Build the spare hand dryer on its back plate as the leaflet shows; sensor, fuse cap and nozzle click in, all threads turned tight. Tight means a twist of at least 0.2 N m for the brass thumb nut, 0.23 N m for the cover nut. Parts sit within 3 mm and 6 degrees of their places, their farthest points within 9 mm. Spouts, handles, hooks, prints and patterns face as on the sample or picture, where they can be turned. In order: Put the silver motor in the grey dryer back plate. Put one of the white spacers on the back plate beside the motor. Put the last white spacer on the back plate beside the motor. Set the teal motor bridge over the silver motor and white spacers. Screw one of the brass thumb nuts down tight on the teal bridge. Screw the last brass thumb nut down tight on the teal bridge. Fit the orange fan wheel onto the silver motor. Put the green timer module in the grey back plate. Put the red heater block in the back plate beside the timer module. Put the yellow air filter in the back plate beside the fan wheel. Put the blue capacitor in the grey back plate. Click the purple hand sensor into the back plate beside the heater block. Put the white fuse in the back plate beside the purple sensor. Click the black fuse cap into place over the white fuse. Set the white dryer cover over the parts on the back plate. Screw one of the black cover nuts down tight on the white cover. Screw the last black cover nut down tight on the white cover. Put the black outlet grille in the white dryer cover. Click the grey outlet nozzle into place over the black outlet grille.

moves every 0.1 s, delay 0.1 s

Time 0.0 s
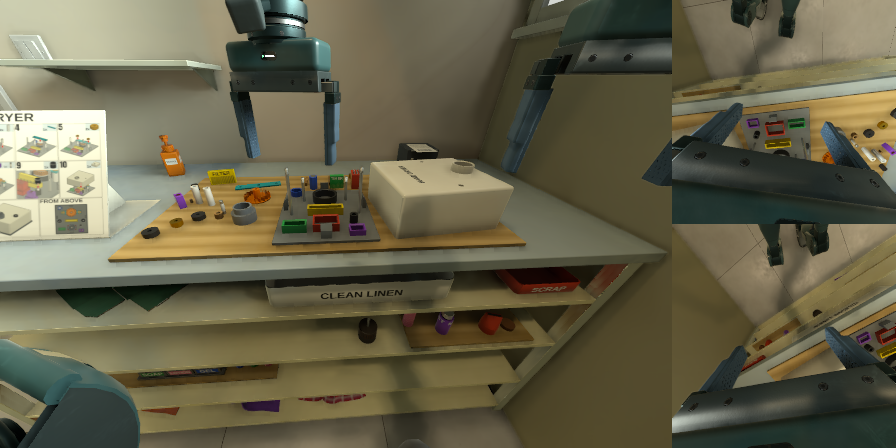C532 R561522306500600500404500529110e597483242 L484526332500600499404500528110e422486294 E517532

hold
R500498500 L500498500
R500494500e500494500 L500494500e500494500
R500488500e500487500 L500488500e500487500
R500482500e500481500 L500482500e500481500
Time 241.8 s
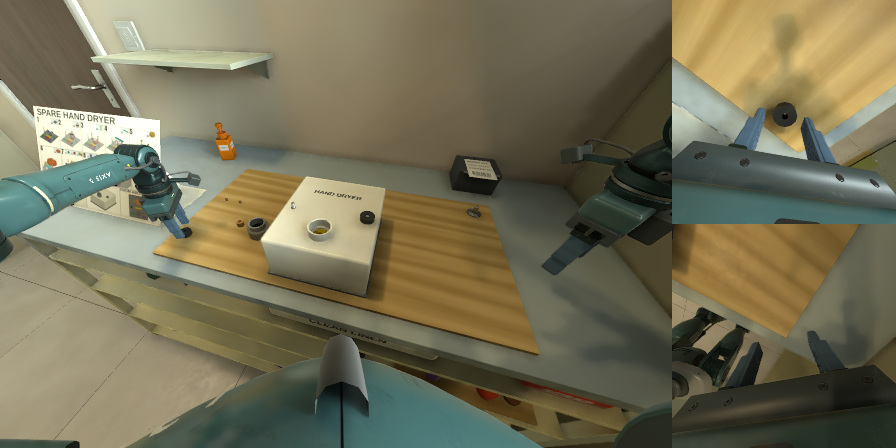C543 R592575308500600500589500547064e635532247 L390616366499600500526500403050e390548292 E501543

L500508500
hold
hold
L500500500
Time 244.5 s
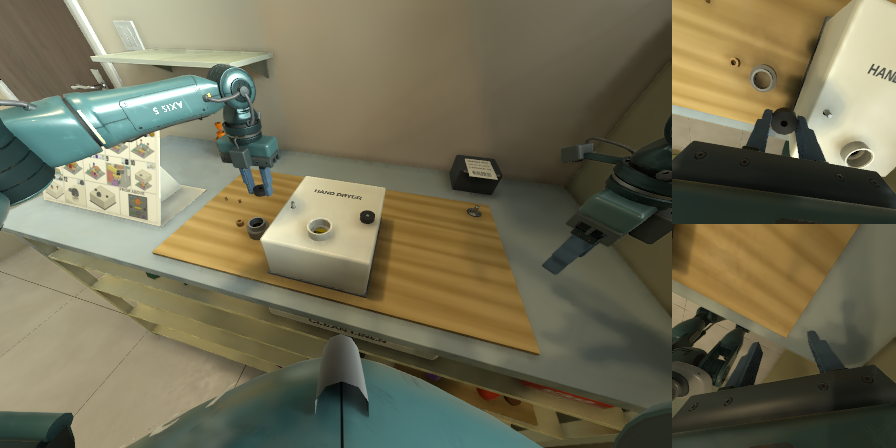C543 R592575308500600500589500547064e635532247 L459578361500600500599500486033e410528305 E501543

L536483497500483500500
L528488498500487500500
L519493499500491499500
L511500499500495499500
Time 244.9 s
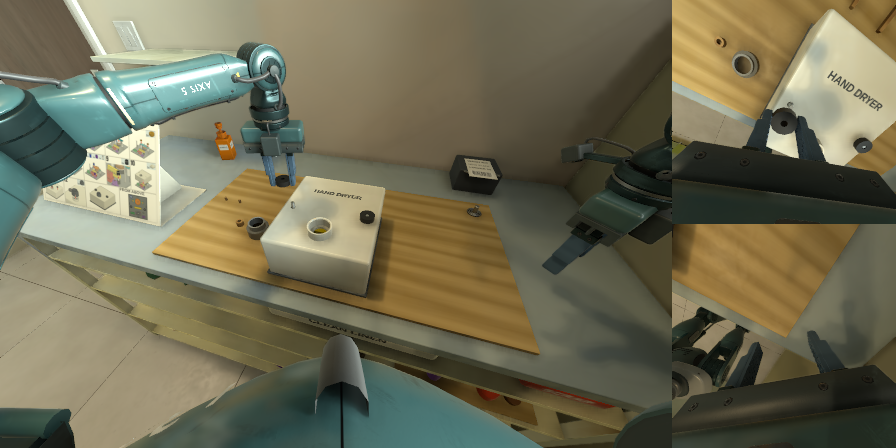C543 R592575308500600500589500547064e634532247 L471572360500600500600500506033e418525308 E501543

L505504499500498500500
L502504500
L500502500
hold
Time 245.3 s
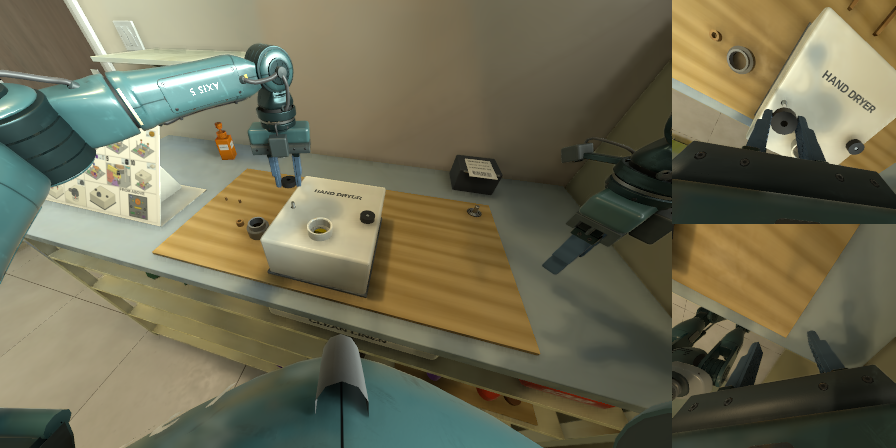C543 R592575308500600500589500547064e635532247 L473573360500600500600500508033e419526308 E501543

hold
hold
hold
L501511500
L501522500
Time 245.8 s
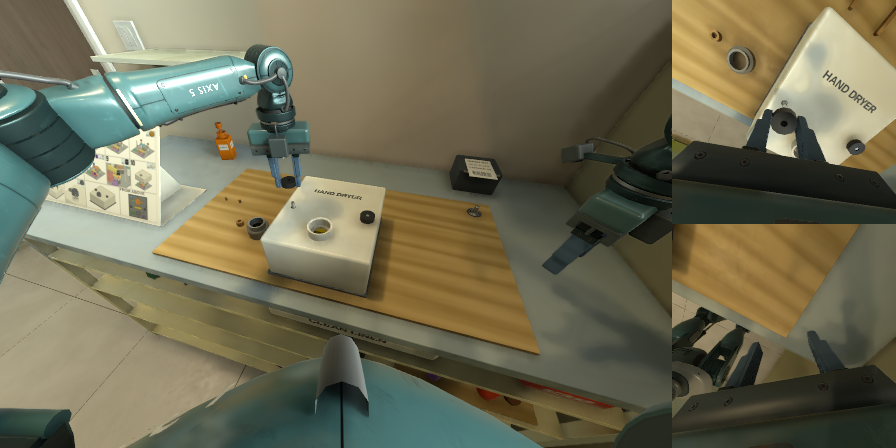C543 R592575308500600500589500547064e635532247 L473574360500600500600500507033e419526308 E501543

L500525500
L500520500
L500514500
L501509500
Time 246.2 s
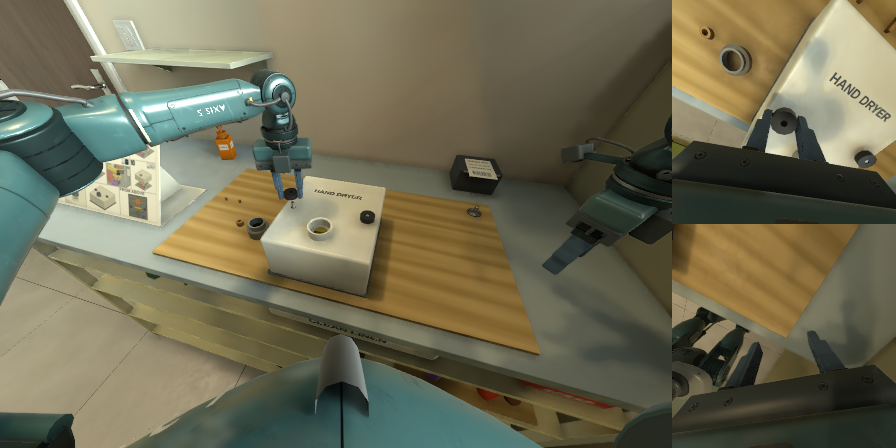C543 R592575308500600500589500547064e635532247 L473582360500600500600500507033e418530309 E501543

L500507500
L500507500
L500507500
L500506500
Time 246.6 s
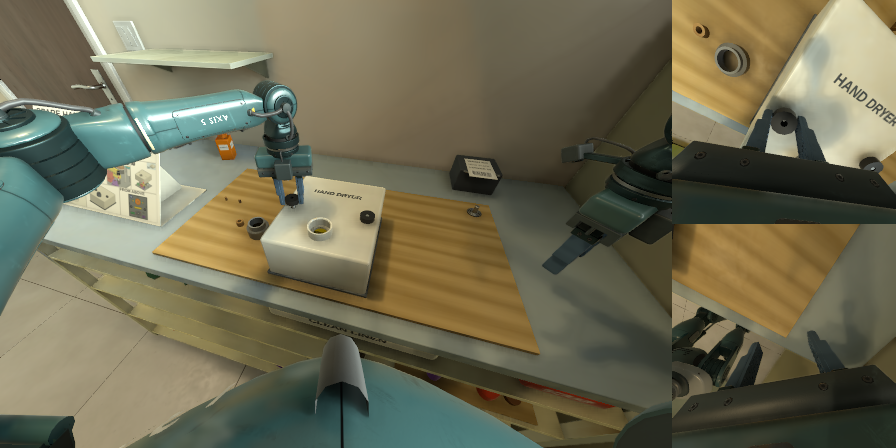C543 R592575308500600500589500547064e635532247 L473586360500600500600500507033e418532309 E501543

L500504500
hold
hold
L499501501500513500500
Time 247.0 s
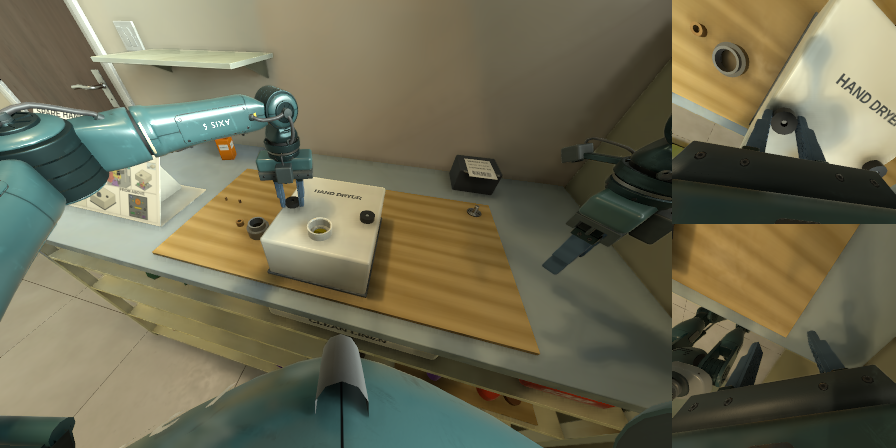C543 R592575308500600500589500547064e635532248 L473587360500600500600500507033e418532309 E501543

L499501501500527500500
L499501501500539500500
L499501501500546500500
L499501501500550500500e500499500
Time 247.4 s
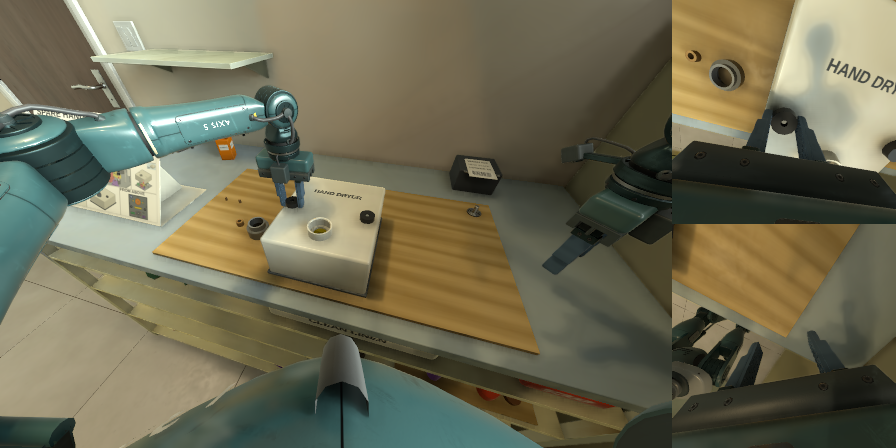C543 R592575308500600500589500547064e635532248 L473587360500600499594500465033e418533309 E501543

L500501501500552500500
L500501501500552500500
L500501501501552500500
L500501501501552500500
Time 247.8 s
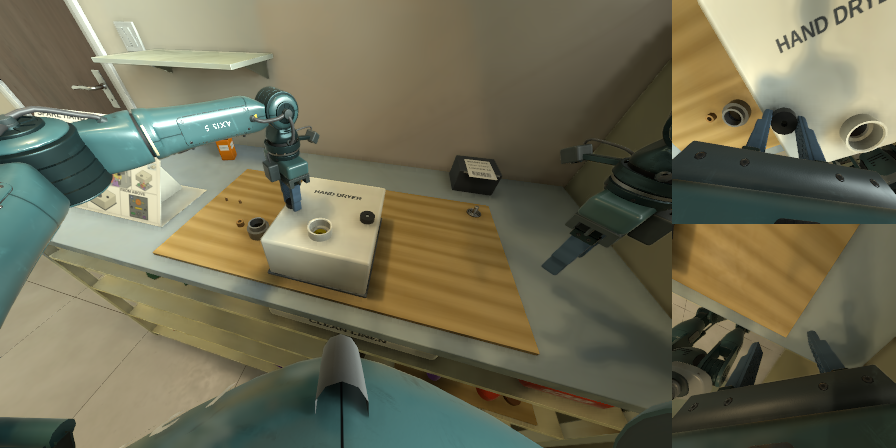C543 R592575308500600500589500547064e635532248 L473588360500600499553500416033e418534309 E501543

L500501501501552500500
L500501500501552500500
L500501500501552500500
L500501500501552500500
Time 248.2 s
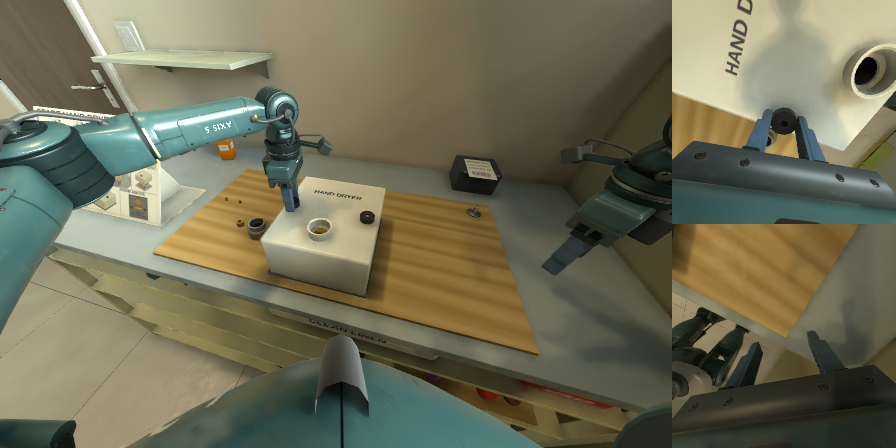C543 R592575308500600500589501547064e635532247 L473588360499600499481499402033e418535309 E501543

L500501500501552500500
L500501500501552500500
L500501500501552500500
L500501500501552500500
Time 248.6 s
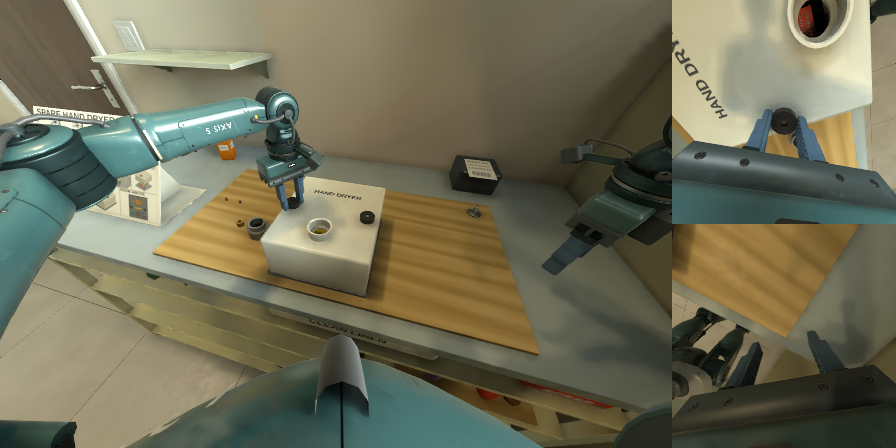C543 R592575308500600500589501547064e635532247 L473588360499600500419499442033e418536309 E501543

L500501500501552499500
L500501500501551499500
L500501500501550499500
L500501500501543499500
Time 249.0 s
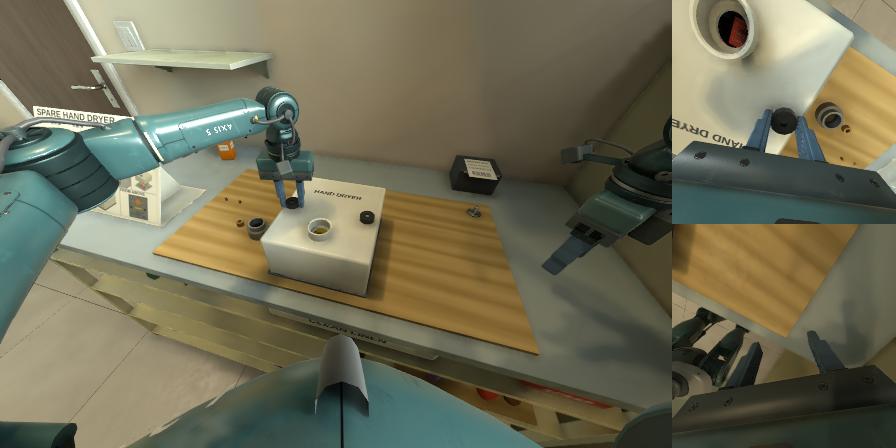C543 R592575308500600500589501547064e635532247 L473588360499600500402499522033e418537310 E501543

L500501500501534499500
L499501500500520499500
hold
hold
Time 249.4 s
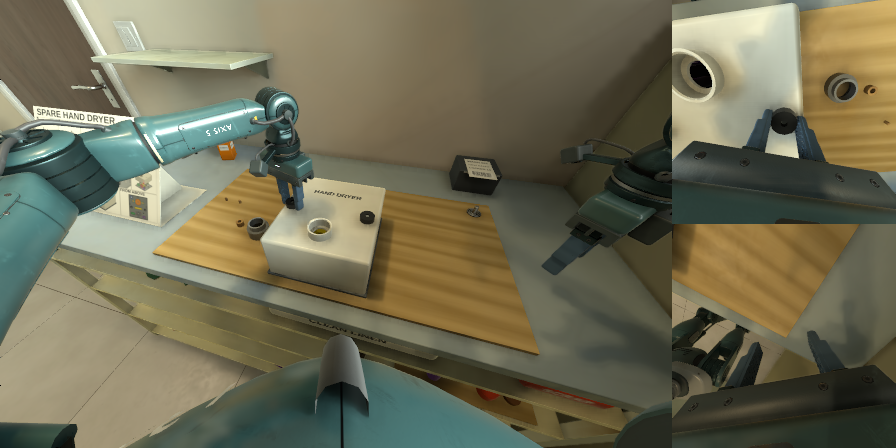C543 R592575308500600500589501547064e634532247 L473588360500600500420500559033e418537309 E501543

hold
L499501500500499500510
L499501500500499500508
hold
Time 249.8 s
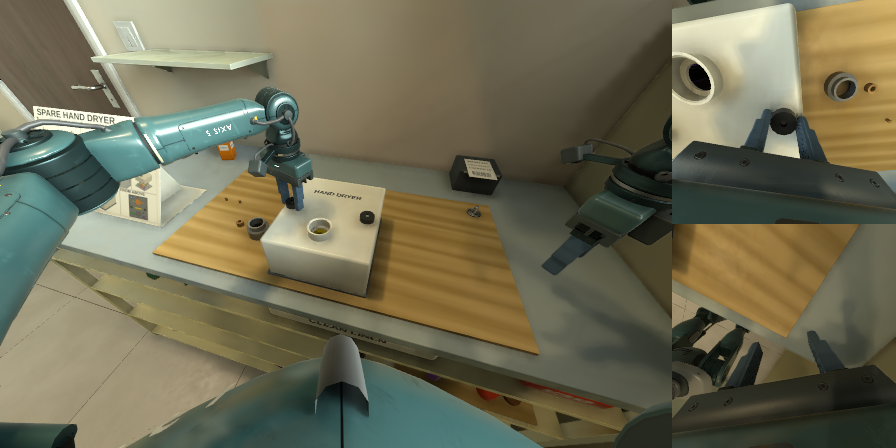C543 R592575308500600500589500547064e635532247 L473588360499600500419499559041e418537309 E501543

hold
L501500500500493499500
L501500500500480499500e500496500
L500500500500465500500
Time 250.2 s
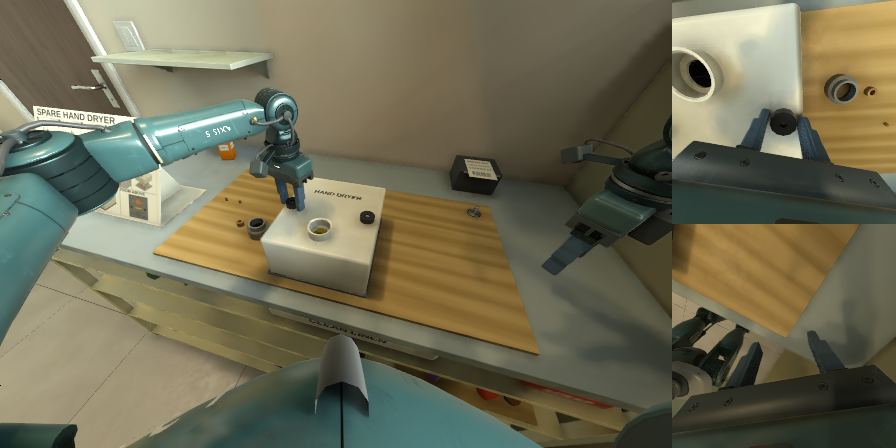C543 R592575308500600500589500547064e635532247 L473588360500600500412500548041e418537309 E501543

L500499500500454500500
L500499500500447500500
L500499500500445500500
L500500500500445500500
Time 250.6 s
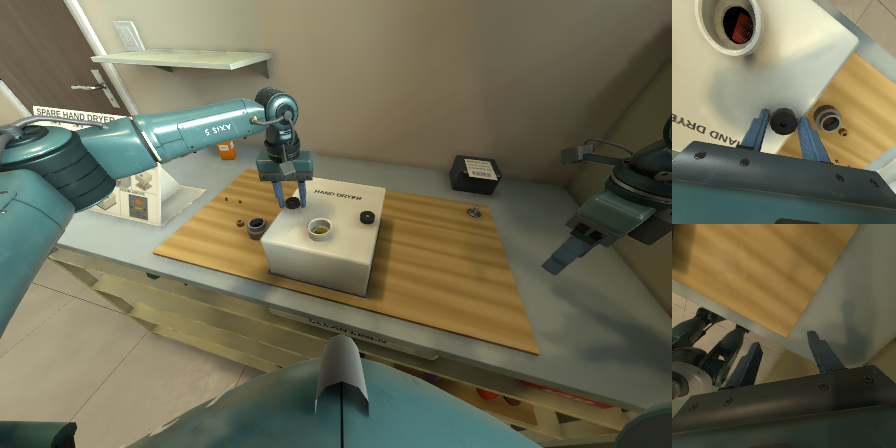C543 R592575308500600500589500547064e635532247 L473588360500600501403500477041e418536309 E501543

L500500500500444500500
L500500500499444499500
L500500500499445499500
L500500500500444500500e501495500
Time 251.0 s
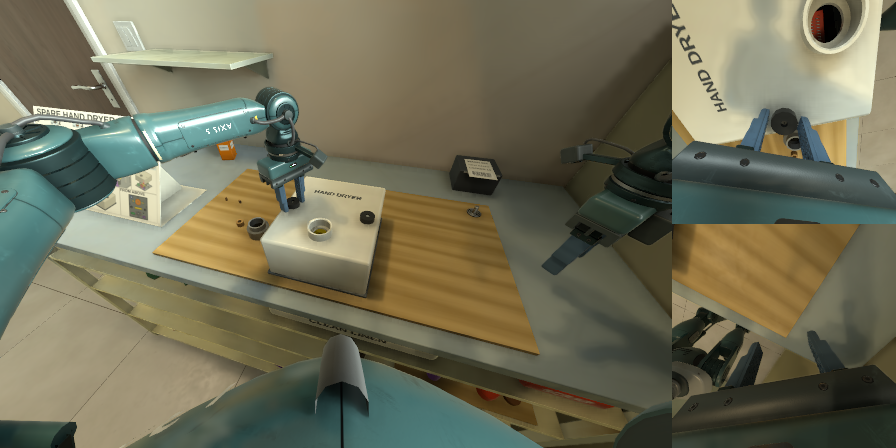C543 R592575308500600500589500547064e635532247 L473588360500600500449500414041e418536309 E501543

L500500500500444500500
L500499499500445500500
L500500499500445500500
L500500500500444500500
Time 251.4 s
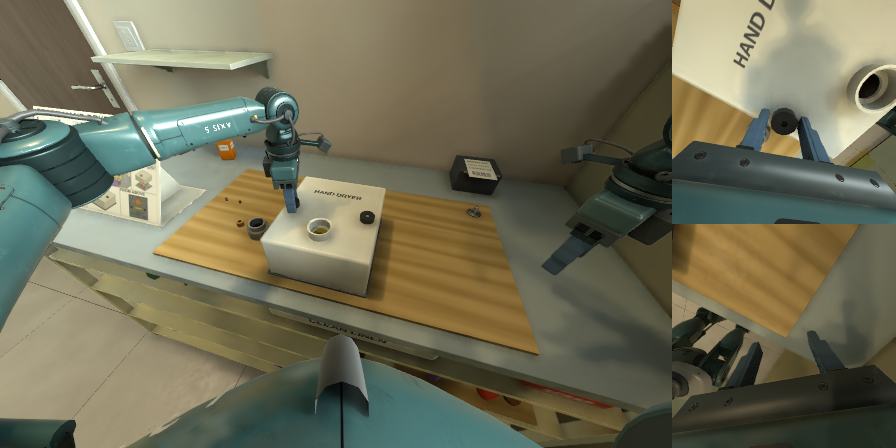C543 R592575308500600500589500547064e635532247 L473588360499600500528500404041e418534309 E501543

L500500500500444499500
L500500500500444499500
L500500500499445500500
L500500500499445500500e503495501
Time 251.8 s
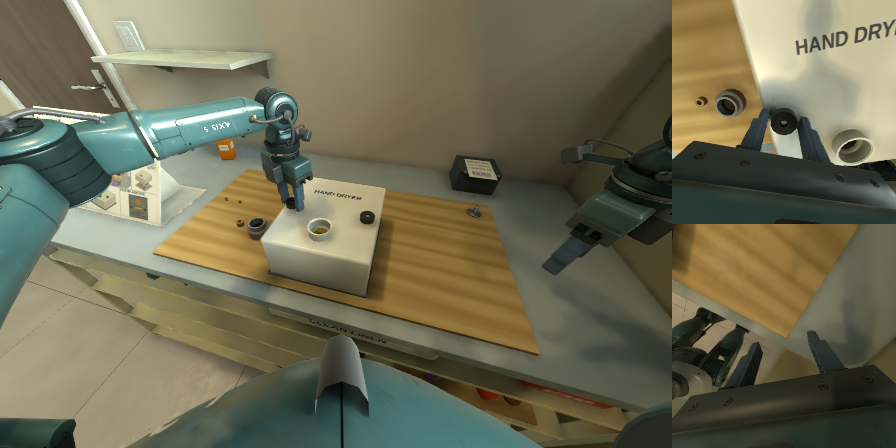C543 R592575308500600500589500547064e635532247 L473588360500600499589500454041e418534309 E501543

L500499500500444500500
L500499500500445500500
L500500500500445500500
L500500501500444500500
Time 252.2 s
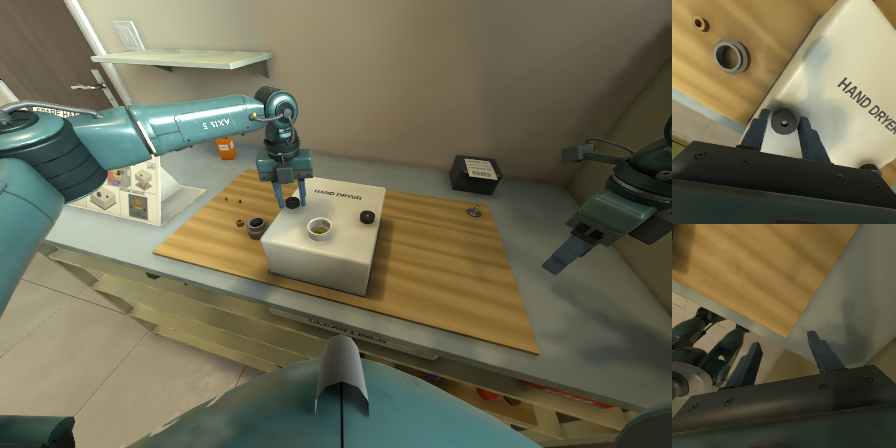C543 R592575308500600500589501546064e635532247 L473588360500600500595500532041e418532309 E501543

L500500500500444500500
L500500500499444499500
L500500500499445499500
L500500500500445500500e500494499
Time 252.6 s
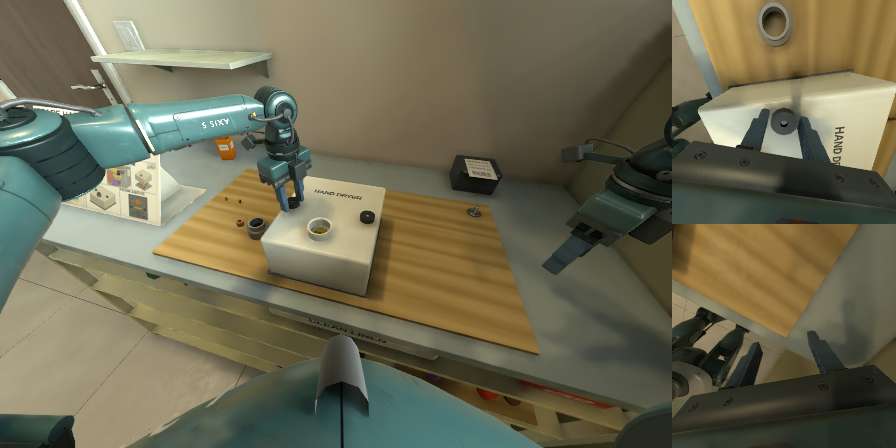C543 R592575308500600500589500547064e635532247 L473588360501600500542500591041e418531309 E501543

L500500500500444500500
L500499500500449500500
L500499500499458500500
L501500500499472500482
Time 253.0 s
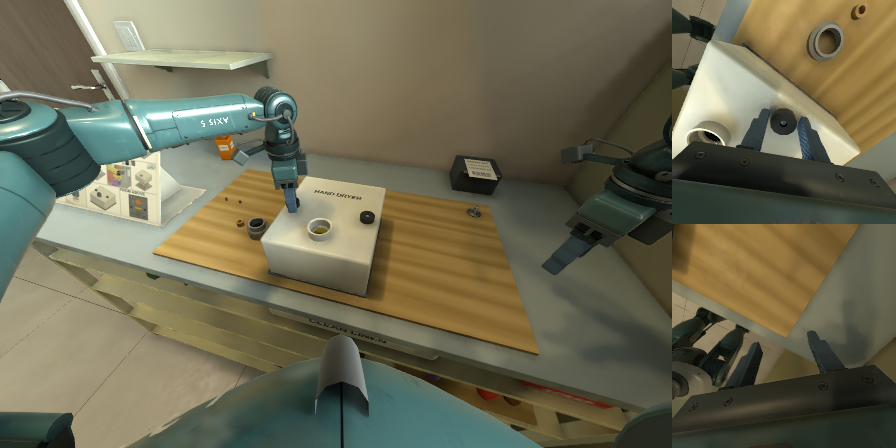C543 R592575308500600500589500547064e635532247 L473588360500600500471500596041e418529309 E501543

L500501500500487500500
L500501500
hold
hold
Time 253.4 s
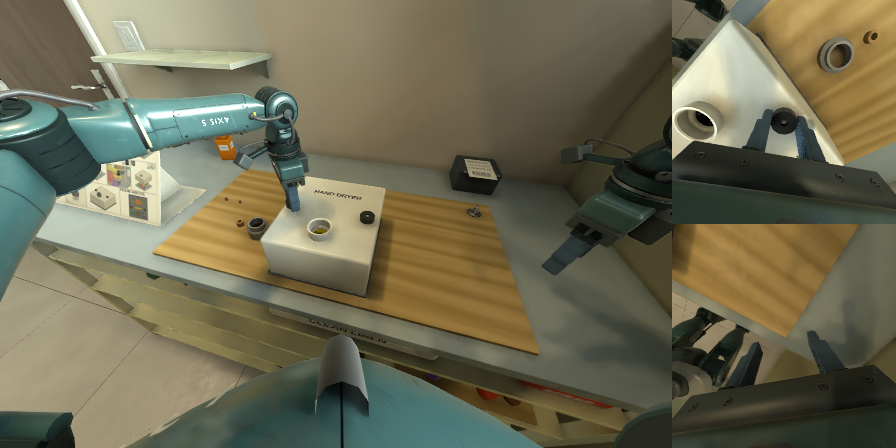C543 R592575308500600500589500547064e635532247 L473588360500600500460500592032e418529309 E501543

hold
L499501500500507500500
L499501500500520500500
L499501500500535500500
L499501500500546500500
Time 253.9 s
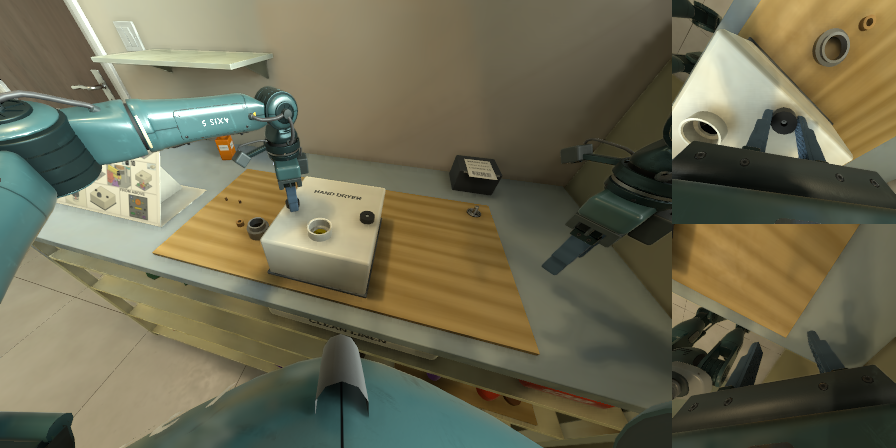C543 R592575308500600500589501547064e635532247 L473588360500600500478500598032e418529309 E501543

L499501500501553500500
L499501500501555500500
L499501500501556500500
L499501500501555500500
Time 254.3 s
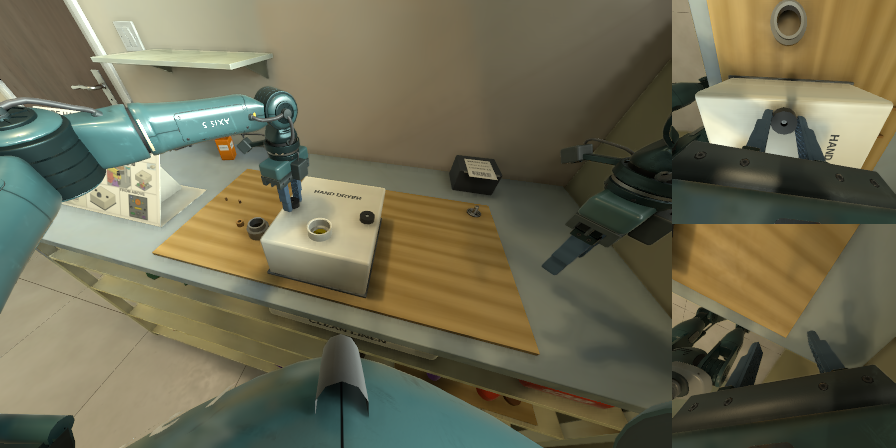C543 R592575308500600500589501547064e634532247 L473588360500600499560500580032e418531309 E501543

L499501500501556500500
L499501500501556500500
L499501501501556500500e500500500
L499501501501555500500
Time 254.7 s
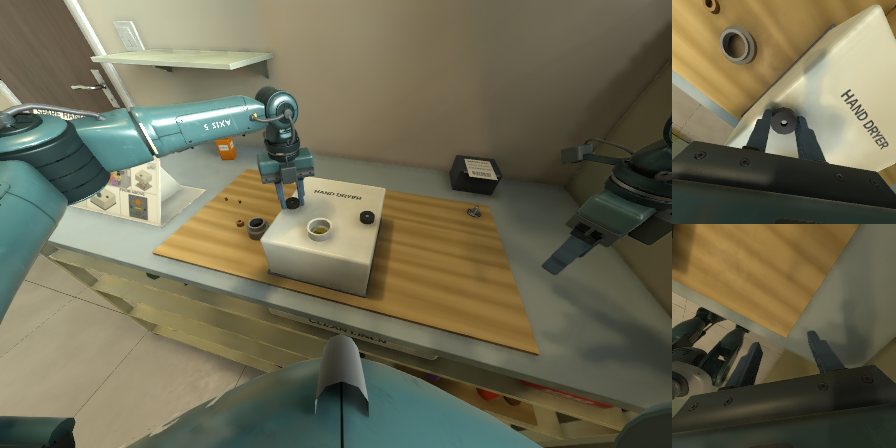C543 R592575308500600500589501547064e635532247 L473588360500600499598500521032e418533309 E501543

L500501501501555500500
L500501501501556499500
L500501500501556499500
L500501500501556499500
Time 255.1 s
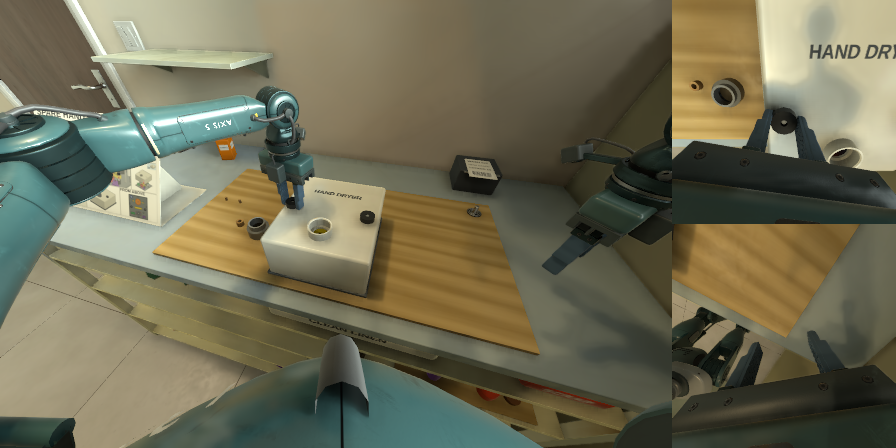C543 R592575308500600500589501546064e635532247 L473588360499600499577500436032e418533309 E501543

L500501500501556499500
L500501500501555499500
L500501500501555499500
L500501500501556499500
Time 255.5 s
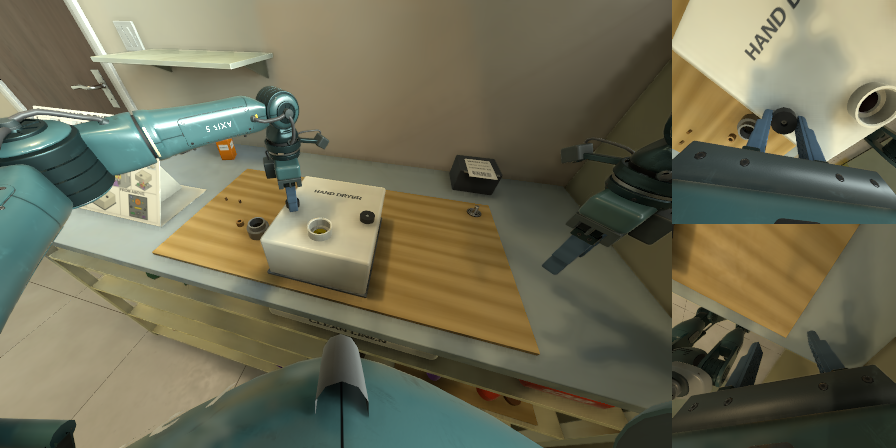C543 R592575308500600500589501547064e635532247 L473588360499600499517500401032e418534309 E501543

L500501500501556499500
L500501500500556499500
L500501500500556499500
L500501500500555499500
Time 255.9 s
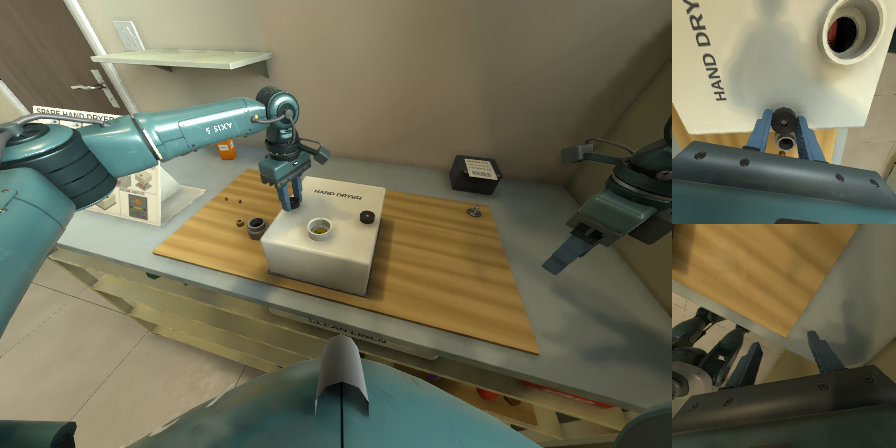C543 R592575308500600500589501547064e635532247 L473588360499600500432499427032e418536310 E501543

L500501500500556499500e498498499
L500501500500556499500
L500501500500555499500
L500501500500555499500
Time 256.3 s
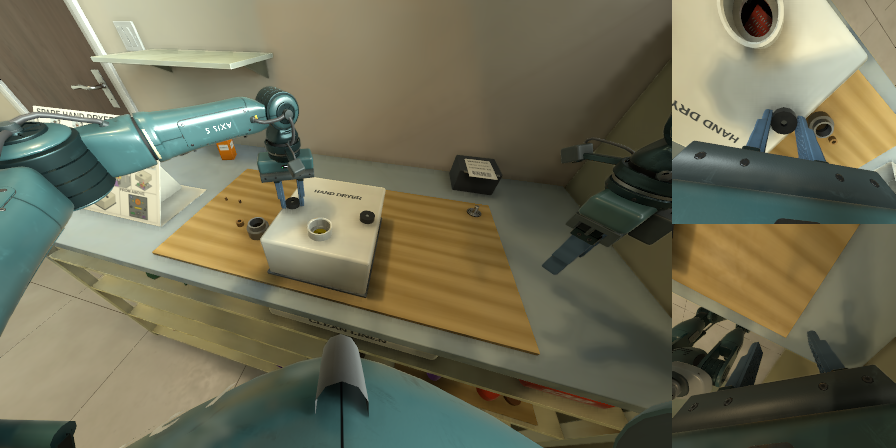C543 R592575308500600500589501547064e635532247 L473588360499600500400499499032e418535309 E501543

L500501500500551499500
L499501500500542499500
L499501500500529499500
L499501500500514500500
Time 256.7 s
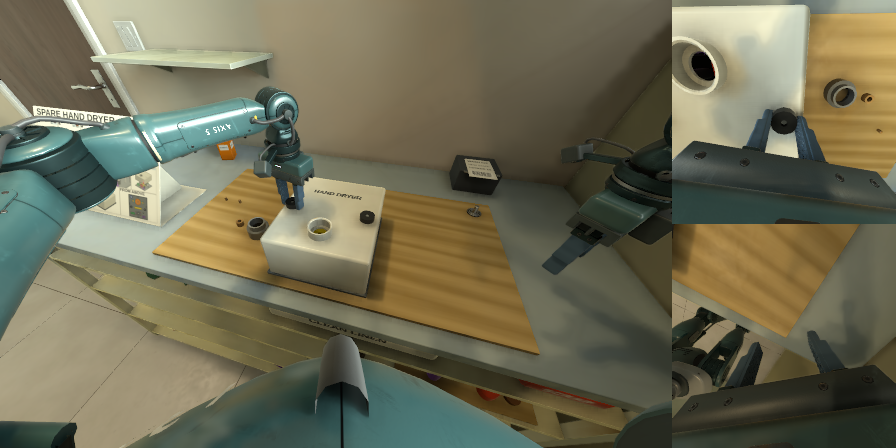C543 R592575308500600500589501547064e634532247 L473588360500600500418500557032e418536309 E501543

hold
hold
L499501500500499499510
L499501500500499499508
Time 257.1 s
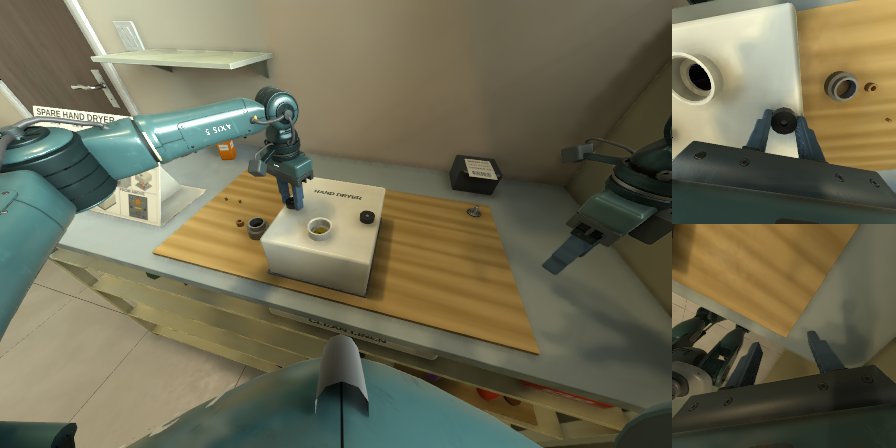C543 R592575308500600500589501547064e634532247 L473588360500600500420500559034e418536309 E501543

hold
hold
L501499500500498500500
L501500500500487500500
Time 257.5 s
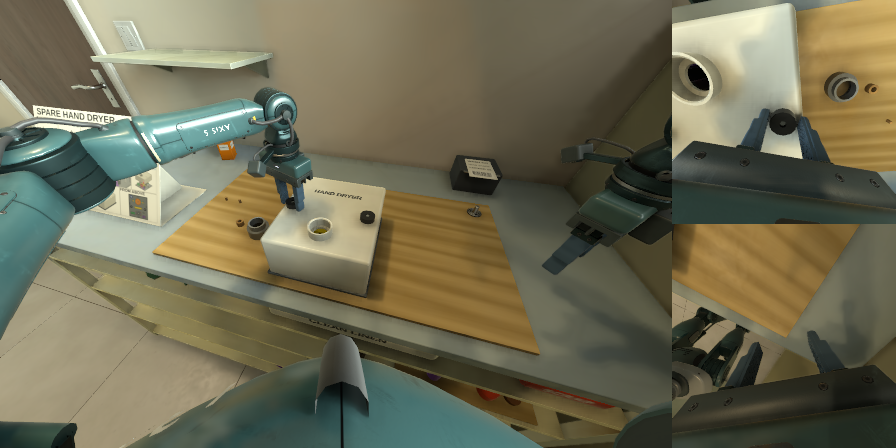C543 R592575308500600500589500547064e635532247 L473588360500600500419500559040e417536309 E501543

L500500500500473500500
L500500500500459500500
L500499500500449500500
L500499500500445500500
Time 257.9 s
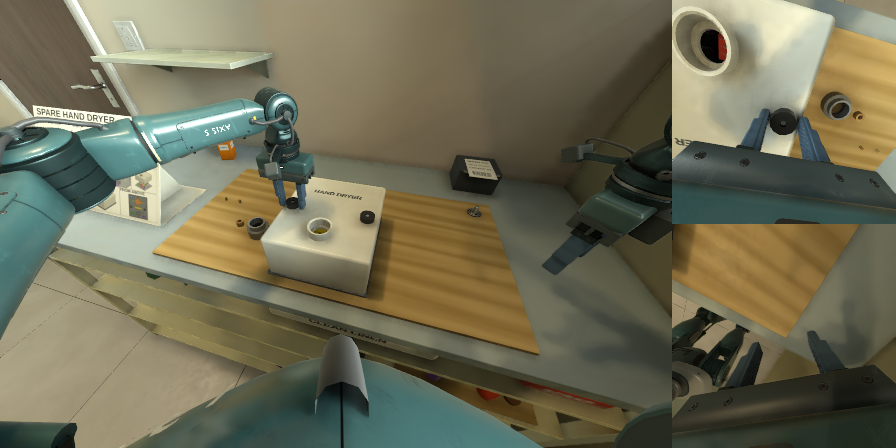C543 R592575308500600500589500547064e635532247 L473588360500600501400500507040e418536309 E501543

L500500500499445500500
L500500500499445500500
L500500500500444500500e501494500
L500500500500444500500
